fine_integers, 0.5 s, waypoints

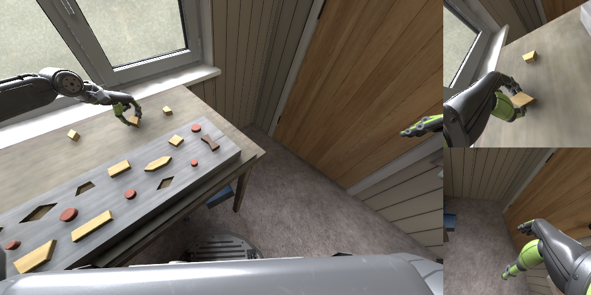R 278 -470 160, 1 0 -100, 99 -16 1, 96, tips 15 -12 123, 21 106 124, 4 106 125, -13 107 122, -28 104 102. L 569 332 39, 0 0 -100, -89 45 0, 33, tips 15 -22 125, 24 -70 125, 6 -69 126, -10 -41 66, -21 -39 59. Base. Head -2 51. Camera 96 -4 425, 63 -3 -78, -4 -100 0
27845,-47021,16046,23921,20304,143,9600,1495,-1205,12306,2111,10566,12424,395,10633,12532,-1254,10669,12162,-2814,10436,10223,56870,33175,3862,-16514,26710,25,3260,1535,-2189,12466,2360,-6957,12539,626,-6943,12558,-979,-4060,6618,-2144,-3886,5950,0,0,0,-406,8931

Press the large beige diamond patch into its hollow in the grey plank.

27854,-47022,16036,23931,20310,142,9600,1492,-1200,12307,2113,10562,12425,393,10631,12533,-1256,10666,12164,-2815,10434,10224,56401,33326,8228,-16160,26921,21,1392,1842,-5760,11138,2146,-5109,12010,546,-5172,11868,-974,-4056,6072,-1996,-3989,5416,-22,1,1,-406,8931
